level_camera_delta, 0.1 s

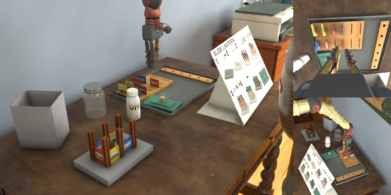R 17 497 1313, 0 100 -1, 62 1 78, 20. Base. Camera 629, -1 45 89, 100 3 0

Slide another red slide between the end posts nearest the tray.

R501535509501501501500 B500500500
